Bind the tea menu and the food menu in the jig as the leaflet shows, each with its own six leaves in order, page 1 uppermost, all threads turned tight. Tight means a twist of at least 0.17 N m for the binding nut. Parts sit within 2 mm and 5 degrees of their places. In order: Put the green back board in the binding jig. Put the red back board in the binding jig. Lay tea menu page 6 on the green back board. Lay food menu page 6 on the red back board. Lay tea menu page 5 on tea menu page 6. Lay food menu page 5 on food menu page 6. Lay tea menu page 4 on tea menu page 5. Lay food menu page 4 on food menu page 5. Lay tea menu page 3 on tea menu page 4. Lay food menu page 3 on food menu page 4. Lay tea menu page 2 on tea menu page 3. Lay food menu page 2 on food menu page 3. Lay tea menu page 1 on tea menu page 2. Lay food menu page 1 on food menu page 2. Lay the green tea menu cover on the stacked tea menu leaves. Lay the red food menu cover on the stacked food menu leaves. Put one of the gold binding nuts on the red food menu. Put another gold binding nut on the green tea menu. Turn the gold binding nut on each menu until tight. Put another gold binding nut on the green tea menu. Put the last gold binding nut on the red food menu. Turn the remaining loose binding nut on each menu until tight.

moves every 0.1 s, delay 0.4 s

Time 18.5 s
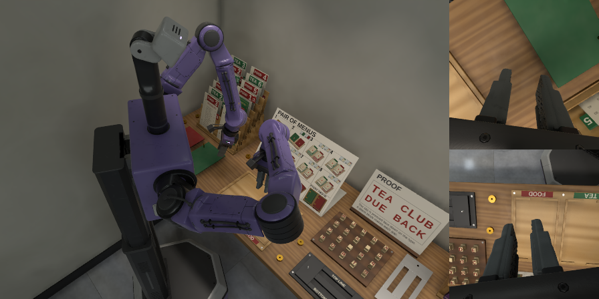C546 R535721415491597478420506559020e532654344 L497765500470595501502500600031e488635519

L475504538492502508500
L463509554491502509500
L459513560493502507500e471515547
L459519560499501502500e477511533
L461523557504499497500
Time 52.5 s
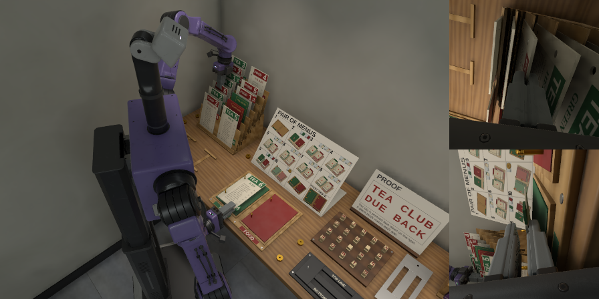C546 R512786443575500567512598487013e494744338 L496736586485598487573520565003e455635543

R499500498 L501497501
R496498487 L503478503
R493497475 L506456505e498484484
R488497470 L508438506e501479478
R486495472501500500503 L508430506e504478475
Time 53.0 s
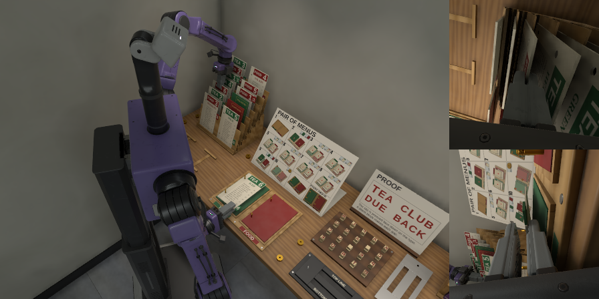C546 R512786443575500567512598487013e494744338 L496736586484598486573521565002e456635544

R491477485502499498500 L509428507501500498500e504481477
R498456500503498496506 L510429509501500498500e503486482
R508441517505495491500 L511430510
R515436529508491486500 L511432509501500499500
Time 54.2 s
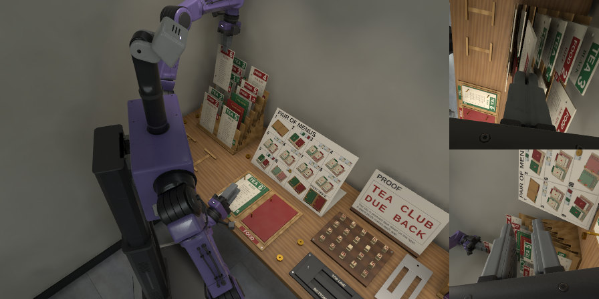C546 R515755447560474576536593503022e504735332 L504686587484597484574522564002e459625531

R512457519506488488500 L521514428479496508500
L523514429479495506500
L525515430479494505500
R500498500 L527515431480493503500e515507499
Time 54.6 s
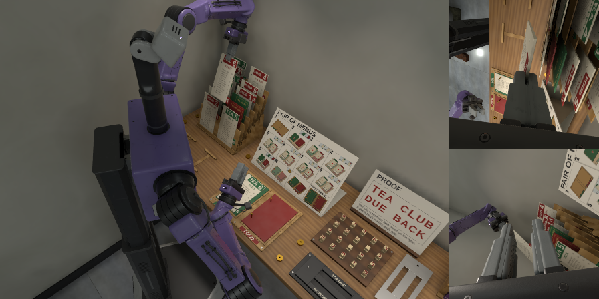C546 R521734458539455580552583520022e516729337 L507688566471589466571544555002e463624527

R500499499 L530515432479492502500e516508500
L532516433479491501500
L534516434479491500500
L533515438480491500500
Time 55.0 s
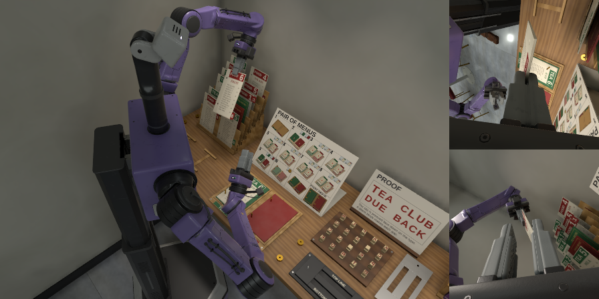C546 R524724463526448581558576530022e522724339 L514692543466577446564561546002e468625525

L524511455485493500500
hold
hold
hold
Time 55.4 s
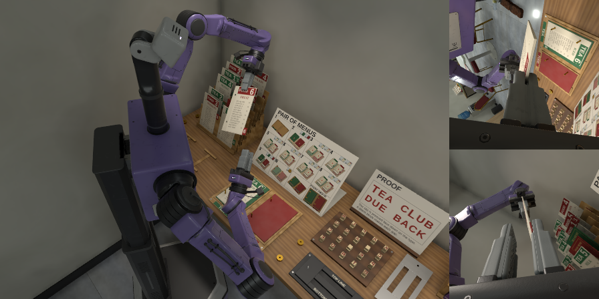C546 R525723462526448581558576530022e522724339 L524697521470562428560572536002e473628526

hold
hold
R503495508
R505490516
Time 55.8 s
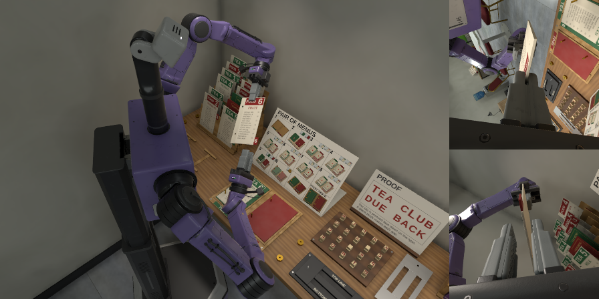C546 R525723462526448581558576530022e522724339 L530700510474552419558576530002e476631527

R507485523
R506485524
R505489518
hold
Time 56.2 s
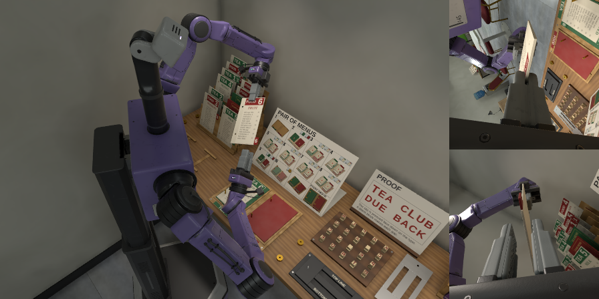C546 R525723463526448581558576530022e522724339 L530700510474552418558576530002e476631527

R501498503 L500499499
R500499500500500500478
hold
hold
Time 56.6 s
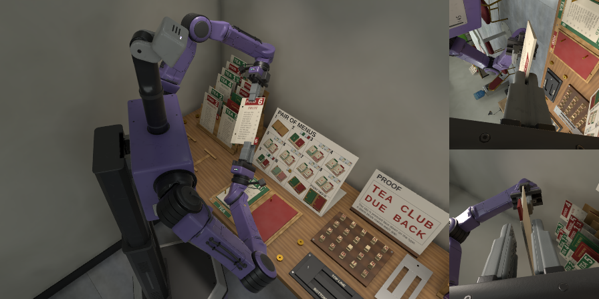C546 R527719470526448581558576530022e524725345 L530700510474552418558576530002e476631527

hold
L500500500
hold
L500500500500500500511
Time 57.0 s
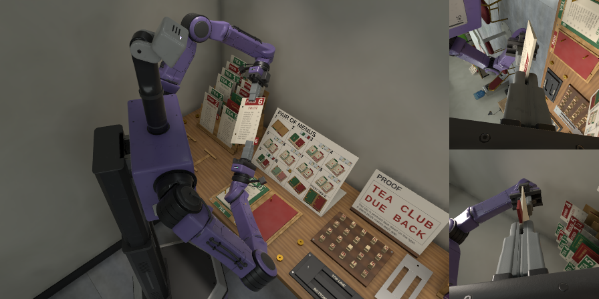C546 R527718471526448581558576530002e525725346 L530700510474552419558576530002e476631527

hold
hold
hold
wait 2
R500502497500500501500 L500498502501501500500
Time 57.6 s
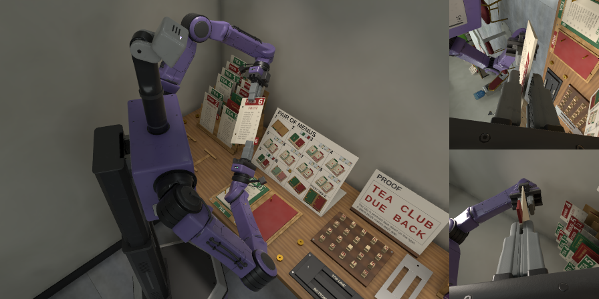C546 R527718471526448581558576530002e525725346 L530700510474552419558576530013e476631527

R500512483498501503500 L499491514503502501500e500500500
R500525466496502507500 L497482528507504503500e499501502
R503536453493503511500 L491478535512507505500e498498499
R506542448491504513500 L485479536517509507500
R509544447490506515500 L482483534521511506500
R511546447489507516500 L483489535523511504500
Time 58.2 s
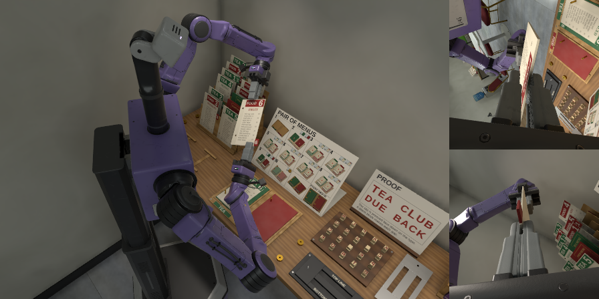C546 R527720468527449582556577529002e524725345 L530699512473553420558576531013e476631527

R512546447489509516500 L489496535524509501500
R512547447490511515500 L496504535525506497500
R513548448490513514500 L503512533525503493500
R513548448491515513500 L509518532524500489500
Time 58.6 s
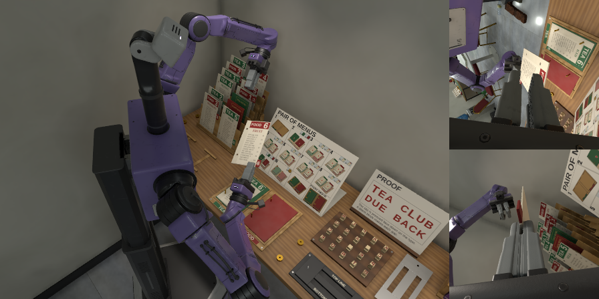C546 R529733452538463585545587518002e518721331 L526692524463565434556573539013e475630526

R514549448492517513500 L514521530524498487500
R514549448493518512500 L517523529523496486500
R513549450493518512500 L518524529523495485500e501492481
R512548455494516510500 L518522527521495486500
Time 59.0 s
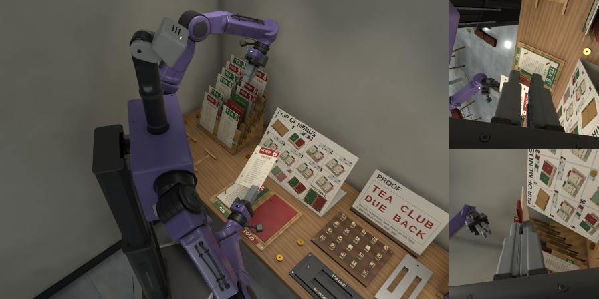C546 R533749435553480583531595503002e510716319 L525694535462581455561558553013e475626521

R508548469496511507500 L513516520516496489500
R505545483
R502532495
R500518499500501501500
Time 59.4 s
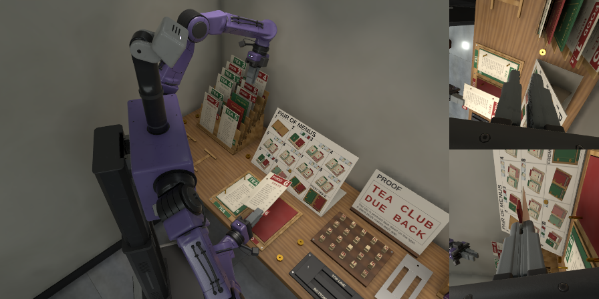C546 R537764418569495572517598490002e504714314 L530701544477594476566534568013e475624516

L501501501
hold
L500500500
hold
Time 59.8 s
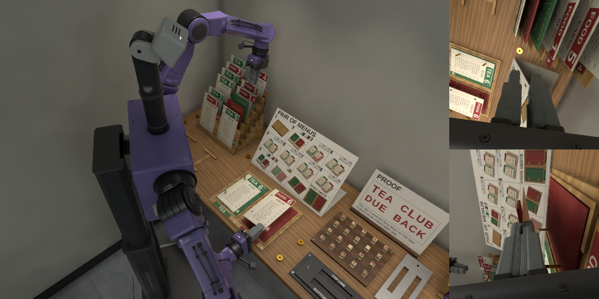C546 R539778412574499567512598487002e503718316 L533704548484598485566521572013e475623512

R500500500 L491508501501502501500
R500501501500501499500 L477523503503505503500
R500503502 L463537504505508503500
R500505501 L457546505504508503500
R500507501 L457551505502507500500
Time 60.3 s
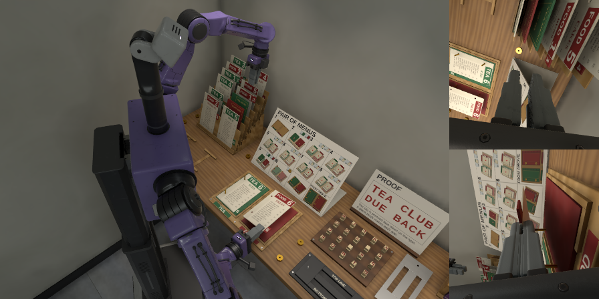C546 R538779412575500567511599487002e503719317 L533704548485598486566521572013e475623512

R499508500 L461555505499505498500
R499510501 L467558503497503496500e497506519
R500512500 L473560501496501496500
R500513500 L481551498497500496500
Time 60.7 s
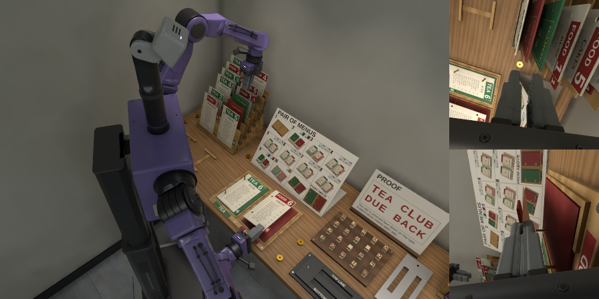C546 R539779413575500566512598487002e503720317 L524714549481598490570520569013e473621511

R501514500 L489533498
R500511500
hold
R499503500
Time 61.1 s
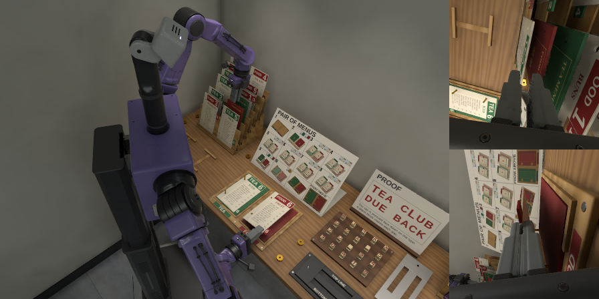C546 R538782413575499566512598487002e503722319 L512732550484598489573520565013e472623517

hold
hold
R500500500
L500501500
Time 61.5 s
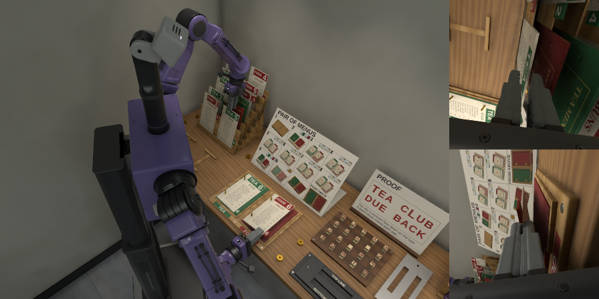C546 R539786413575499566512598487002e503724321 L510741550486598487574519565013e473625521

L500507500
L499514499
L499519499
L498521499
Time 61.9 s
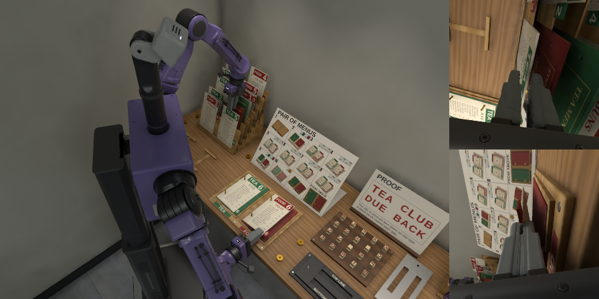C546 R538787413575500566512598487002e503725321 L510741550486598487574519565013e473625521

L499515499
hold
hold
R500500500500500500511 L499500500500500500487
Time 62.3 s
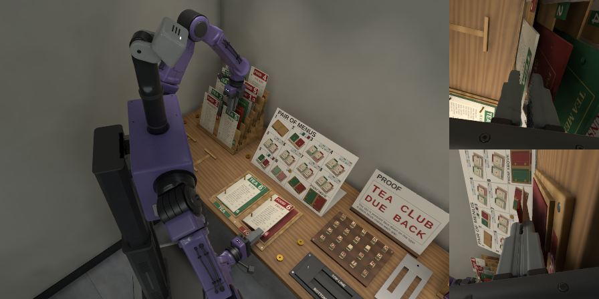C546 R538787413575500566512598487002e503724321 L510744550486598488574519565013e475627522

R500500500
hold
hold
hold
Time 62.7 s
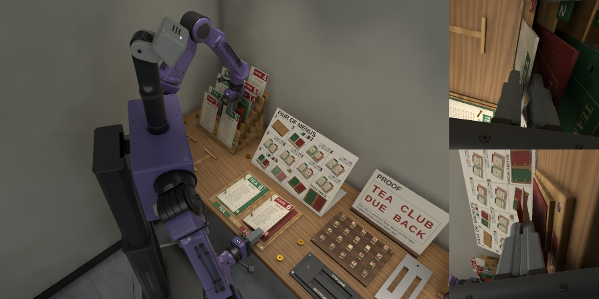C546 R538787413575500566512598487002e503724321 L509748549486598487574519565013e476628523

hold
R499500498 L501497501
R497499487 L500480501
R493497475 L501460499
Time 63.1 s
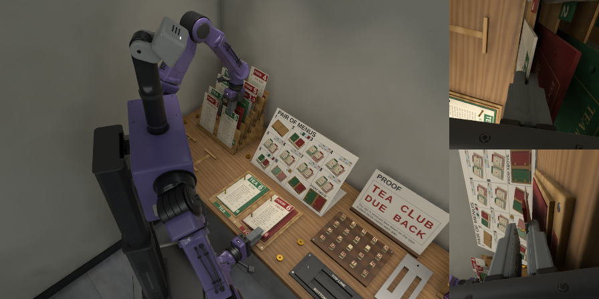C546 R538787413575500566512598487013e503724321 L509748549485598486573520565002e476628524

R489497470 L505447492496501500500
R485494473 L510446483491502503500
R487477488501499499500 L514451475484503506500
R491458505502498497509 L518456471481503508500
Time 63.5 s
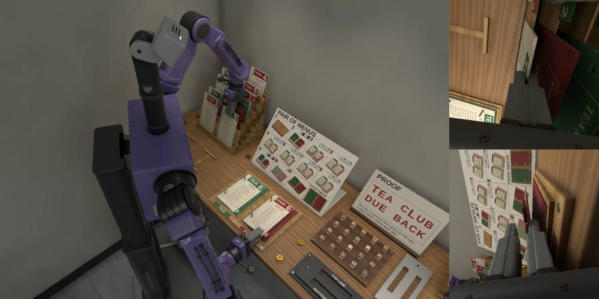C546 R538787412575500566512598487013e503724320 L509746549485598486573521565002e476628523

R494445527504495493500 L519460469478502509500
R494444543507493490500 L519461467478501509500e507508509
R492445554509490487500 L519463465477499508500e509510510
R491446558509489486500 L519465463477498507500
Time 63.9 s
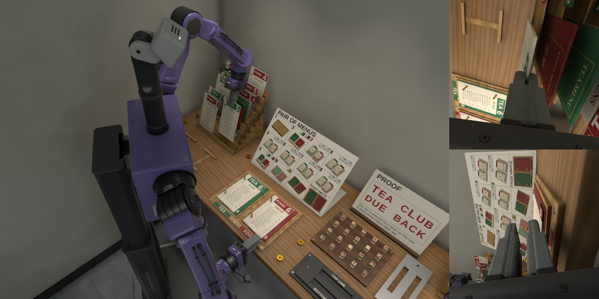C546 R534784403575500566512598487013e500719315 L511730545483596480574526562002e469623520

R491446559509488485500 L520468462477496507500
R490447559509488484500 L520471462477495506500
R490447559509487484500 L520474462477493506500
R490447558509487484500 L520475461477493505500
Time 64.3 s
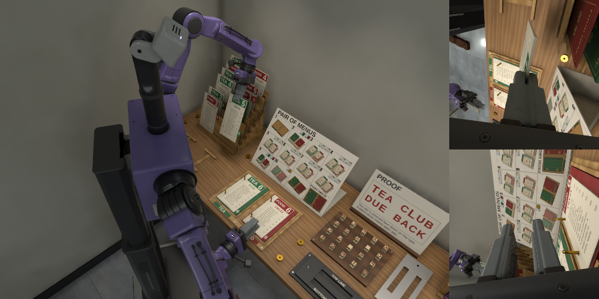C546 R532767415570489571521597494022e502716314 L517717535473587459571547553002e470625522

R490447558508486484500 L520477461477492504500
R489447557508486483500 L519478463479492503500
R490447557508486483500 L514485473484493502500
R490450554507486483500
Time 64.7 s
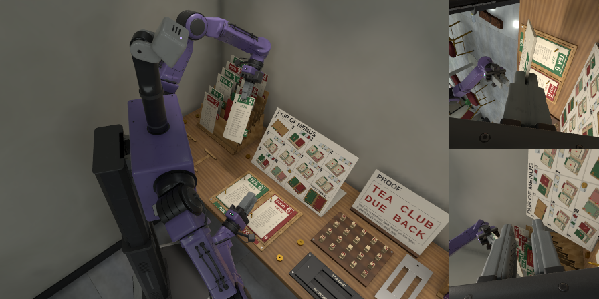C546 R529750434557471577538592507022e508721321 L524708523470572438565563543002e473628526

R493463539505490488500
R496479522
L500499499
R499499501500499499500
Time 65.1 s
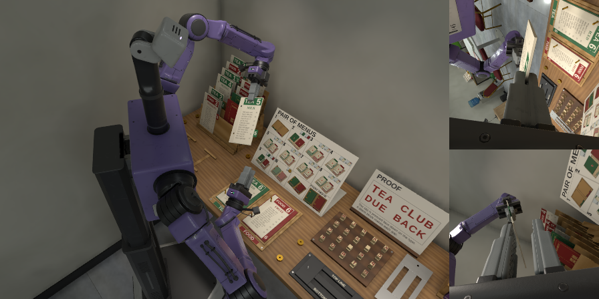C546 R526733452538455581552583522022e517724332 L530701511473555421559574532002e474632531

hold
R500501500
hold
hold
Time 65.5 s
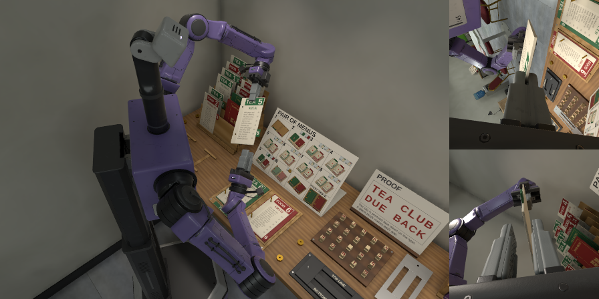C546 R525723463526448581558576530022e523723340 L530700510475552419558576530002e473633532

R503495508
R505490515
R507485522
R507485524
